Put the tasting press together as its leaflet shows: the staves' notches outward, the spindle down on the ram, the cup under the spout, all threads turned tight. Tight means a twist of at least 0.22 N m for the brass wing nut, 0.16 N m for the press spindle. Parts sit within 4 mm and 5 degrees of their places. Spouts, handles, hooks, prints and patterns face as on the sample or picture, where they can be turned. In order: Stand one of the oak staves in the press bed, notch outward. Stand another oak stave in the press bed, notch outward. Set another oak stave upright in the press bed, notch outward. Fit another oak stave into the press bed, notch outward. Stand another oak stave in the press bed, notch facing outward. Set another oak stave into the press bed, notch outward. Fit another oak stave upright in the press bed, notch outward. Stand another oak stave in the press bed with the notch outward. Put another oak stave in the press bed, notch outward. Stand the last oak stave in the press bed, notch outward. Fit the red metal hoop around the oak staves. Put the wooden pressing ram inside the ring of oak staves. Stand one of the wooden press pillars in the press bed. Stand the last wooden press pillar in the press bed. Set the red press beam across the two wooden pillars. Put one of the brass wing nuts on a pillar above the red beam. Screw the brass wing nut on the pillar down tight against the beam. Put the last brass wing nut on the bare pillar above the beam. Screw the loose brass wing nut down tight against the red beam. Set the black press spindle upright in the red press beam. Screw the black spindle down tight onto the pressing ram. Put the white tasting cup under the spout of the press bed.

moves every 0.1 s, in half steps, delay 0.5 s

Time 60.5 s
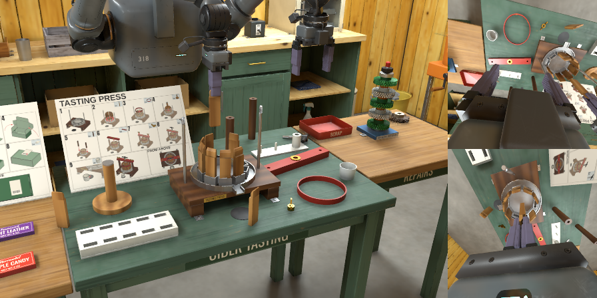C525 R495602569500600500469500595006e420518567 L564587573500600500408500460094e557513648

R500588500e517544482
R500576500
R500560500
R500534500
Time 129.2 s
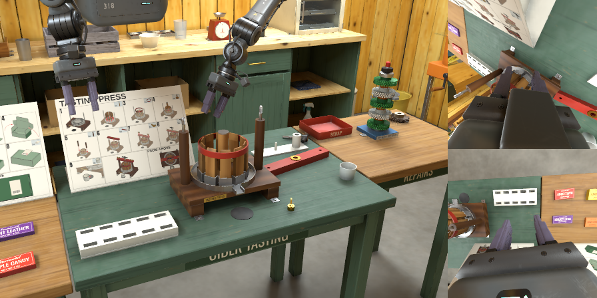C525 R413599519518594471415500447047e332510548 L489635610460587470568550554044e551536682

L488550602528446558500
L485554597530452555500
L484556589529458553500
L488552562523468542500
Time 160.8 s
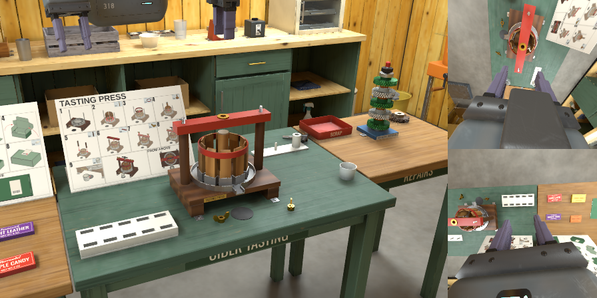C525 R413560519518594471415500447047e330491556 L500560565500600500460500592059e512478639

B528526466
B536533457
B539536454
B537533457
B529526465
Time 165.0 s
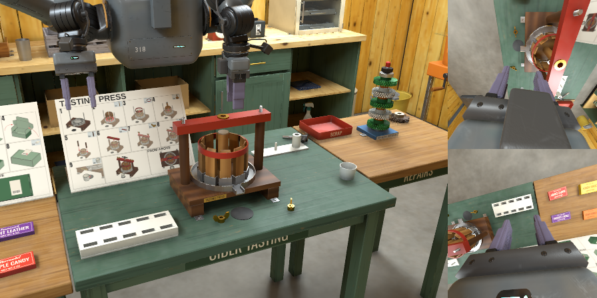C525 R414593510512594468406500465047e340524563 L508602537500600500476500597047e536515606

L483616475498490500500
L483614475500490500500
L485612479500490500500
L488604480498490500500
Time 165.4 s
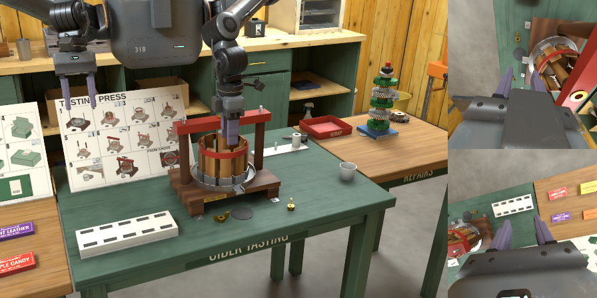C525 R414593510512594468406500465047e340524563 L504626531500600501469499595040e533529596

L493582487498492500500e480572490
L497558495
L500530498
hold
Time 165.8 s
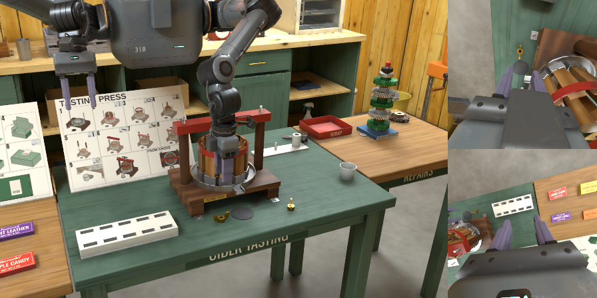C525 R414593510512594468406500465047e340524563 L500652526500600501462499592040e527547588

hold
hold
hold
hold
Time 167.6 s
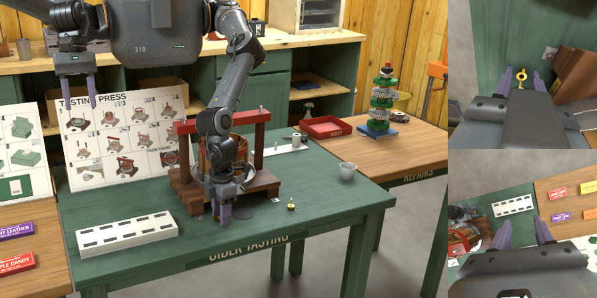C525 R414593510512594468406500465047e340524563 L499682523500600500454500589040e517575586

hold
hold
hold
hold
hold
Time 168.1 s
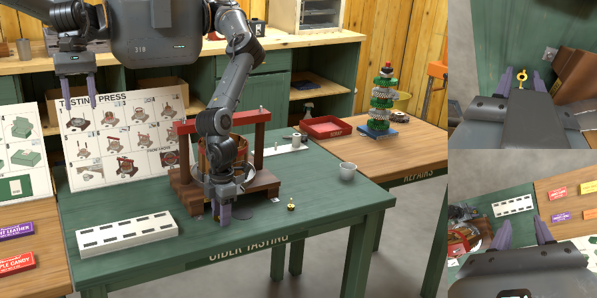C525 R414593510512594468406500465047e340524563 L499682523500600500454500589039e517575586

hold
L500470500
L498436502500498500500
L497402505500496500500
L492384510500496500500
L485374515500496500500e535412511
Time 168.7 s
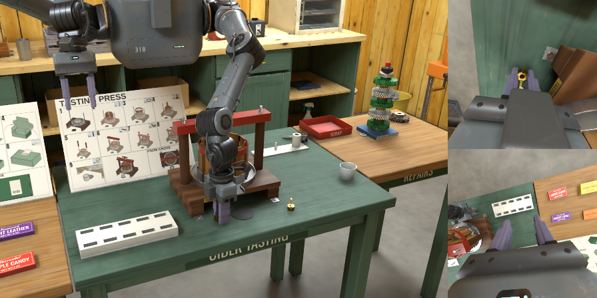C525 R414593510512594468406500465047e340524563 L499682523500600500454500589020e517575586

L479374525502496500500e528412515
L470378533502494500500e520420516
L463380538e512416520
L456386546502496502500e503410524
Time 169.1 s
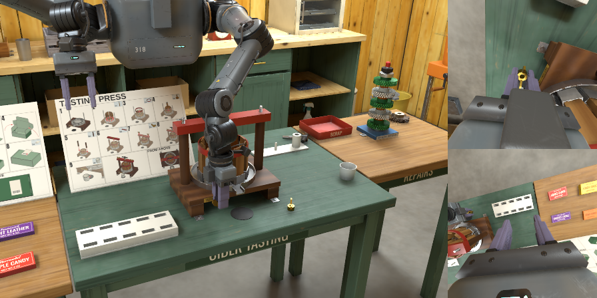C525 R414593510512594468406500465047e340525563 L499666524500600499453501588020e522566586

L452392553502494500500e496406529
L443402563502494500500e490412531
L436412568502496500500e486418533
L438434568502496500500e487442525
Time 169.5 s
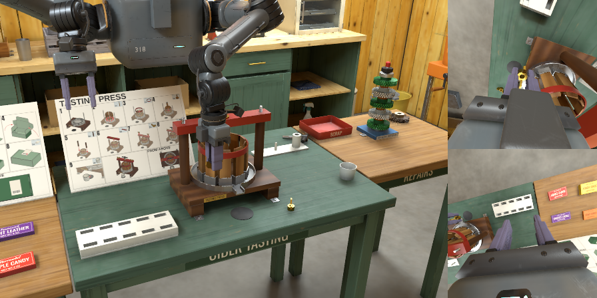C525 R414593510512594468406500465047e340524563 L492636531501600499450501586020e530543590

L443460561502496502500e486458519
L461494541e486474511
L480518521e490494500
L491518508
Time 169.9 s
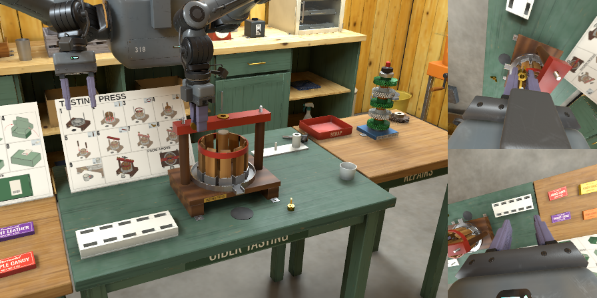C525 R414593510512594468406500465047e340524563 L482616542501600499447501585020e529528595

hold
hold
hold
hold
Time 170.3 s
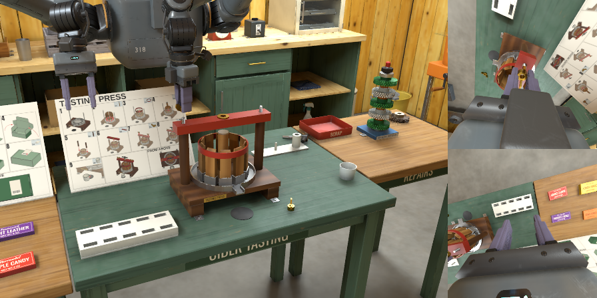C525 R414593510512594468406500465047e340525563 L472610553501600500445501583020e526518600

L502508500502498500500
L502516500
L500520500
L500518500
L500518500
L500516500
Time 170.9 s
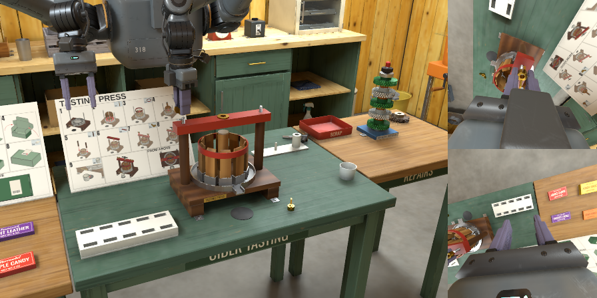C525 R414593510512594468406500465047e340525563 L472612553500600500445500583020e526518599

L500510500
hold
hold
L500504500500500500540
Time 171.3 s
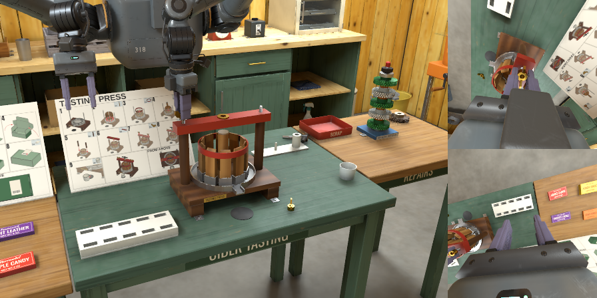C525 R414593510512594468406500465047e340525563 L472616553500600501444500583020e526521597

L500504500500500500540
L500504500500500500540
L500502500500500500540
L500498500500500500528
hold
L500500500
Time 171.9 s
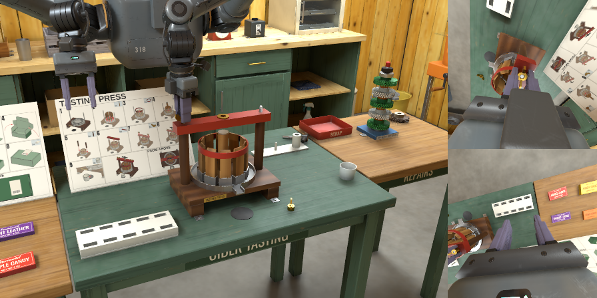C525 R414593510512594468406500465047e340525563 L472617553501600501444500583020e526522597

hold
hold
hold
hold
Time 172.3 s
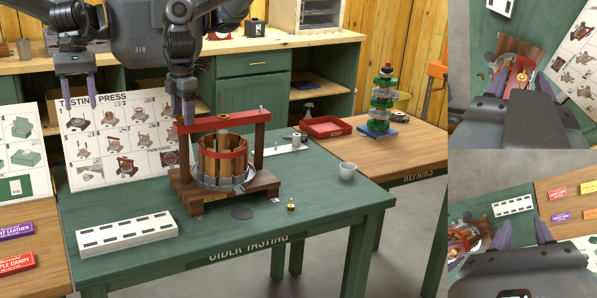C525 R414593510512594468406500465047e340525563 L472618553501600501444500583060e526522597

hold
L500498500
L496498503498500500500
L489498515
L479500525
L466500511
L454500495
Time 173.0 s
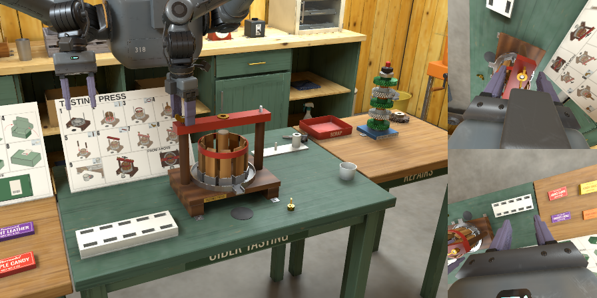C525 R414593510512594468406500465047e340525563 L472618553501600501444500583066e526522597

L455500509
L463500538e487494498
L494502552e514490509
L523502544
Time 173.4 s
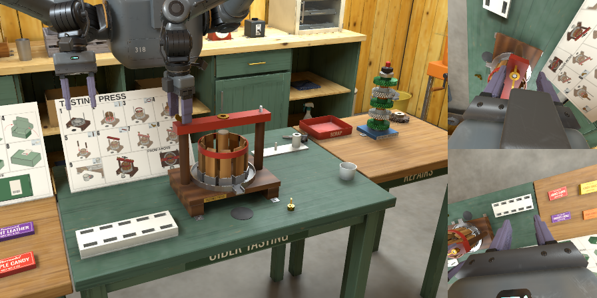C525 R414593510512594468406500465047e340525563 L469617556500600500444500583066e526522597

L544500534
L552500524
L549500492
L535500460
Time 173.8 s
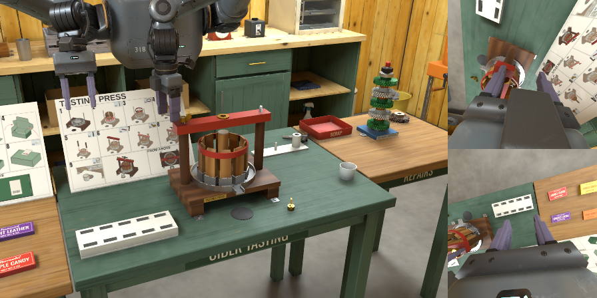C525 R414593510512594468406500465047e340524563 L460617560500600500444500583066e521522595

L506500452
L474500452
L454500463e449500480
L446500476e450500484
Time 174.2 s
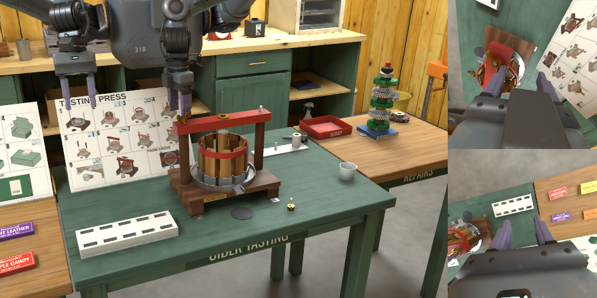C525 R414593510512594468406500465047e340525563 L469617566500600500444500583066e530521599

L453500508e467500490
L465500538e491498498
L496500548e518496507
L524502546e538496515
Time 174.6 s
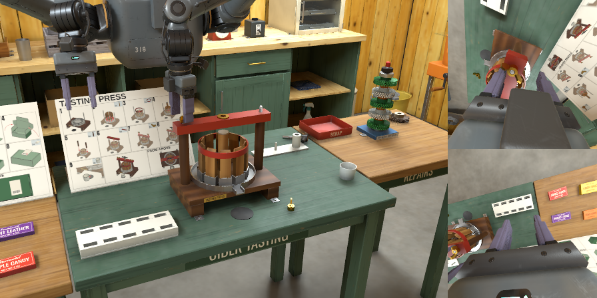C525 R414593510512594468406500465047e340524563 L468617556500600500444500583066e525522596

L544502536e549496521
L552500524e547496521
L549500492
L535500462
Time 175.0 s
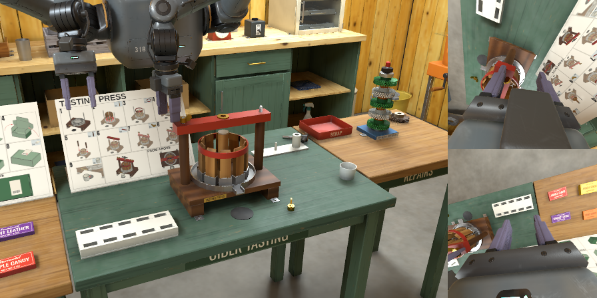C525 R414593510512594468406500465047e340524563 L460617560500600500444500583067e520522595

L504500452
L474498454
L454500463
L446500476
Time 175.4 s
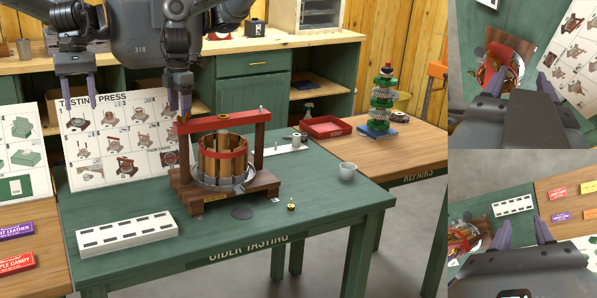C525 R414593510512594468406500465047e340525563 L470618566500600500444500583066e530521599

L451500508
L465500538e488492500
L496502548
L524502546
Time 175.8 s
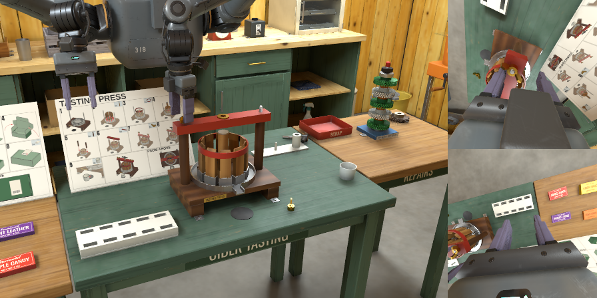C525 R414593510512594468406500465047e340525563 L469618557501600500444500583066e528522598

L546502537
L552500524
L547500492
L535500462
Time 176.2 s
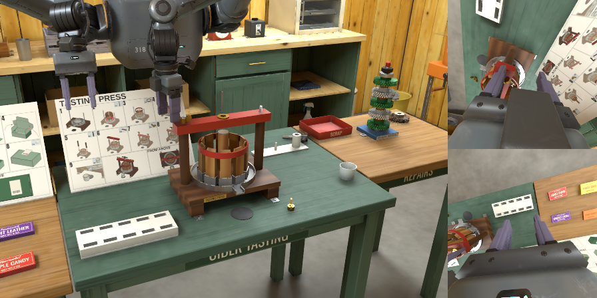C525 R414593510512594468406500465047e340525563 L460618560500600500444501583067e521522595

L506500452
L476500452
L454500463e449500480
L447500478e448498484
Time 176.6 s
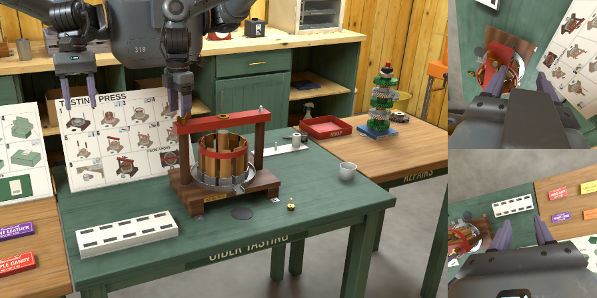C525 R414593510512594468406500465047e340525563 L469618566500600500444500583066e530522599

L453500508
L465500538
L494500550
L524500546
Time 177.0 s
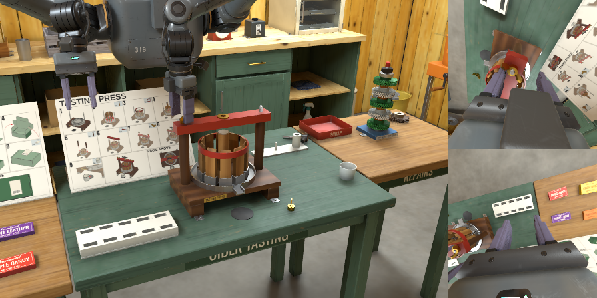C525 R414593510512594468406500465047e340525563 L469618557500600501444500583066e528523597

L544500534
L552500522
L549502492
L535500462e509496506
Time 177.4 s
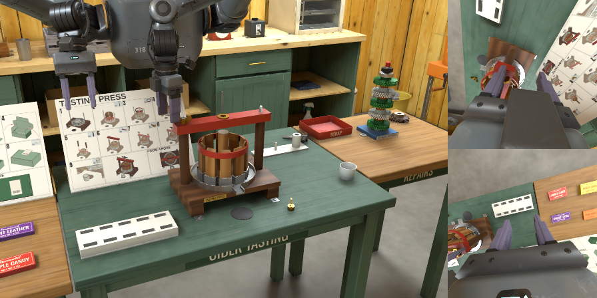C525 R414593510512594468406500465047e340525563 L461618561500600500444500583066e522523596

L507500454
L480500453
L485500456
L506500462
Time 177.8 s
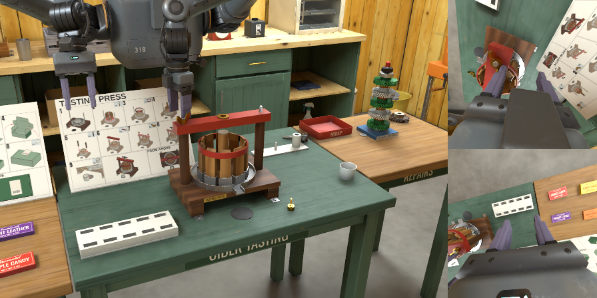C525 R414593510512594468406500465047e340525563 L469618566500600500444500583066e530522599

L514500479
hold
hold
hold
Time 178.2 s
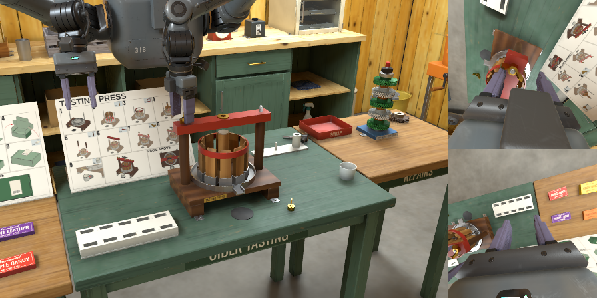C525 R414593510512594468406500465047e340525563 L470618557500600500444500583066e528523598

hold
hold
hold
L498500500
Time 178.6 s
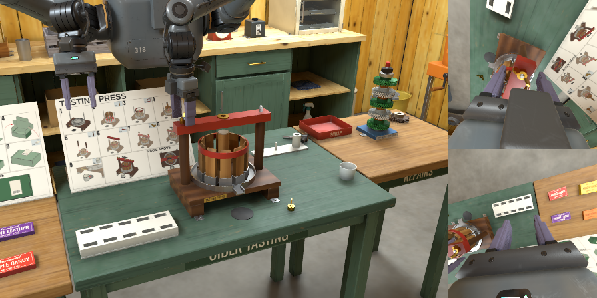C525 R414593510512594468406500465047e340525563 L472618553500600500444500583066e527523597

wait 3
L500502500
L500504500500500500460
L500502500500500500460
L500500500500500500460
hold
hold
L500500500500500500466
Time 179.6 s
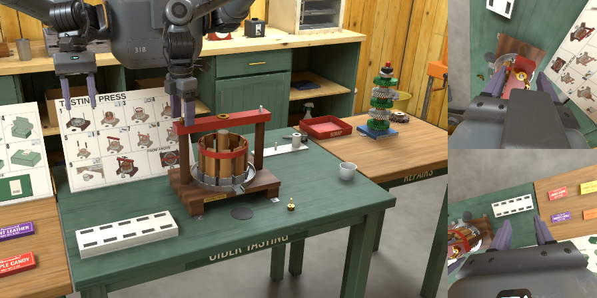C525 R414593510512594468406500465047e340525563 L472618553500600500444500583066e527523597

hold
hold
L500500500500504500500
L500500500500524500500
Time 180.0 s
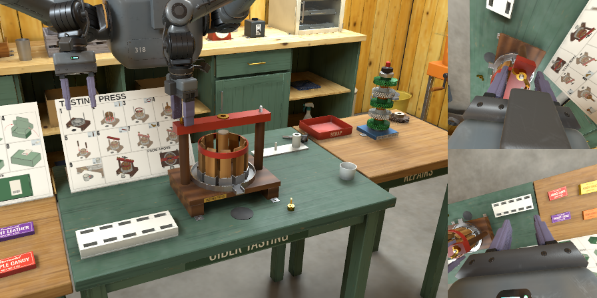C525 R414593510512594468406500465047e340525563 L472618553500600500444500583044e527523597

L498500500500546500500
L498500500500556500500e491482506
L498500500500558500500
L498500500500558500500
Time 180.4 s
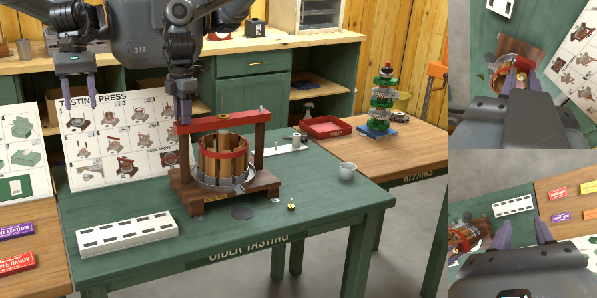C525 R414593510512594468406500465047e340525563 L472618553500600500444500583024e527523597

L498500500500556500500
L498500500500556500500
L498500500500554500500e489484506
L498500500500534500500
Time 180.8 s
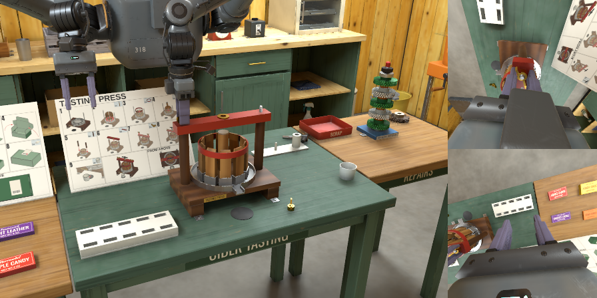C525 R414593510512594468406500465047e340524563 L472618553500600500481500598024e525520598

L500500502500514500506
hold
hold
hold
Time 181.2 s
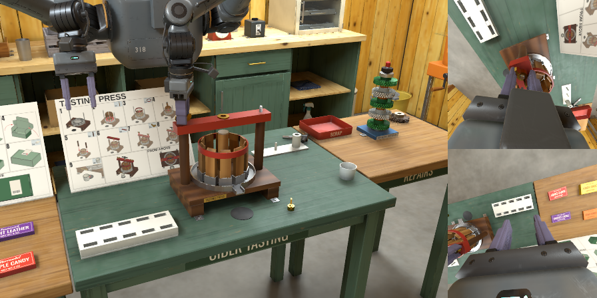C525 R414593510512594468406500465047e340525563 L472618553500600500521500598027e523518599

hold
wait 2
L500500502500504500512
hold
hold
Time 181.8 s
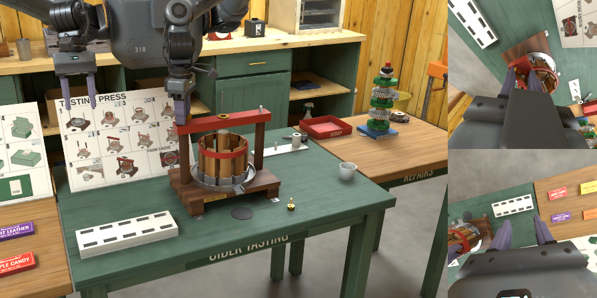C525 R414593510512594468406500465047e340525563 L472618553500600500525500597028e523517599

hold
hold
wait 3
L500474498
L502448500
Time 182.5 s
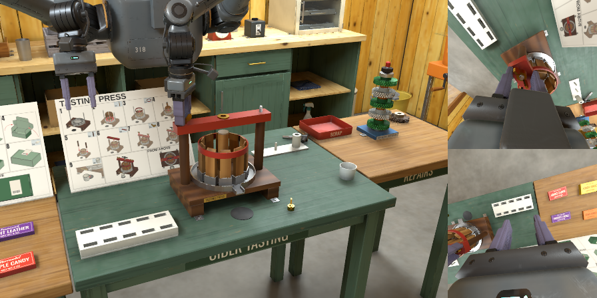C525 R414593510512594468406500465047e340524563 L472618553500600500527500596040e523517599

L510446498500494500500
L524460497500486500500
L557488490500472500500
L591516485500456500500e554514513
L611540483500446500500e564526511
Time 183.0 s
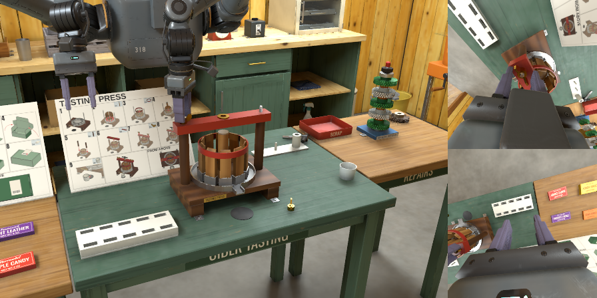C525 R414593510512594468406500465047e340525563 L472614553500600500527500596040e523516600

L616550480500442500500e565536509
L616556480500440500500e563544508
L613560483500440500500e559548508
L611566483500442500500e552552506
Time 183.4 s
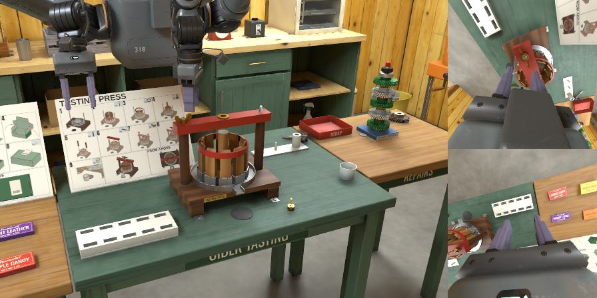C525 R414593510512594468406500465047e340525563 L481609551500600500511500599040e528513604

L609570482500442500500e546552505
L605574483500440500500e548568504
L601578483500440498500e544578503
L595586485500442498500e533578499
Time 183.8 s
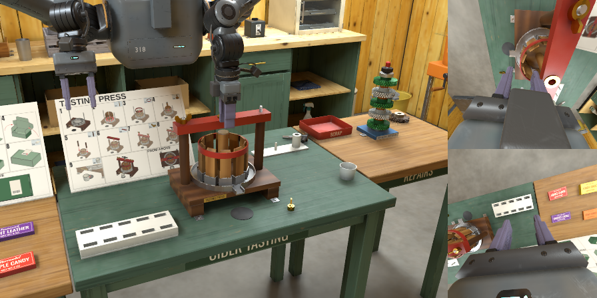C525 R414593510512594468406500465047e340525563 L506620547500600500467500594040e542520606

L587592486498442500500e522570498
L573598487498442500500e515582495
L559600490500446498500e509590492
L536586495500458498500e502574491
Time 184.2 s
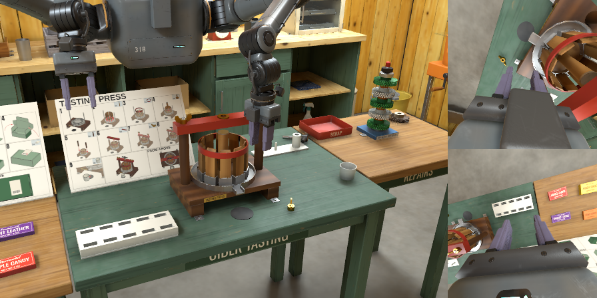C525 R414593510512594468406500465047e340524563 L530636543500600500429500570040e553533607

L515562495498470500500e497548495
L503532495498484500500e497522495
hold
L500500498
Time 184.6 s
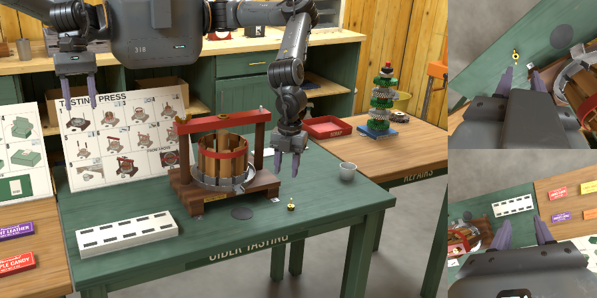C525 R414593510512594468406500465047e340525563 L548657540500600500406500533040e558551606

hold
hold
hold
L500520498
